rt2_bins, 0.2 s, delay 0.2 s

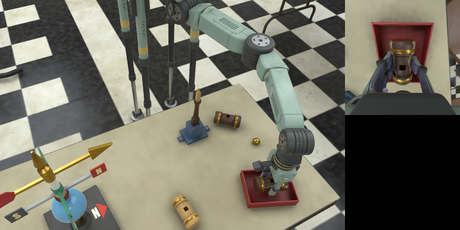R 912 -49 787, 0 0 -100, 92 -40 0, 43. Base. Camera 1127 -529 1657, -55 30 -78, 46 89 1

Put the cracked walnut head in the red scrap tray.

0 128 128 126 128 128 128 184 128 128 128
